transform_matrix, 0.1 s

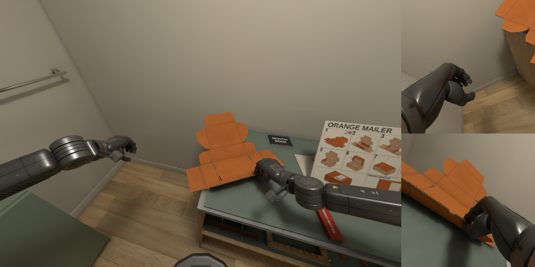R 440 -255 875, 37 8 -93, 88 28 37, 0, tips 15 35 123, 21 47 124, 5 46 124, -13 46 122, -28 48 109. L 470 295 964, 21 -4 -98, -96 17 -21, 22, tips 15 -28 124, 21 -65 125, 4 -66 126, -13 -66 122, -28 -68 109. Base. Head 0 38. Camera 96 0 1397, 76 0 -65, 0 -100 0
right matrix: -0.291 0.884 0.366 0.440 0.956 0.284 0.075 -0.255 -0.037 0.372 -0.928 0.875; gripper: 0.000; thumb: 0.015 0.035 0.123; index: 0.021 0.047 0.124; middle: 0.005 0.046 0.124; ring: -0.013 0.046 0.122; little: -0.028 0.048 0.109
left matrix: -0.174 -0.963 0.206 0.470 -0.985 0.170 -0.036 0.295 0.000 -0.210 -0.978 0.964; gripper: 0.022; thumb: 0.015 -0.028 0.124; index: 0.021 -0.065 0.125; middle: 0.004 -0.066 0.126; ring: -0.013 -0.066 0.122; little: -0.028 -0.068 0.109
base: 0.000 0.000 0.000
head: -0.002 0.664

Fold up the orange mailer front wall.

right matrix: -0.156 0.924 0.348 0.431 0.987 0.160 0.017 -0.249 -0.040 0.346 -0.937 0.874; thumb: 0.017 0.067 0.108; index: 0.017 0.025 0.112; middle: 0.005 0.034 0.115; ring: -0.012 0.043 0.120
left matrix: -0.174 -0.963 0.205 0.470 -0.985 0.170 -0.037 0.295 0.001 -0.209 -0.978 0.964; index: 0.022 -0.065 0.125; little: -0.027 -0.067 0.109
head: -0.003 0.663
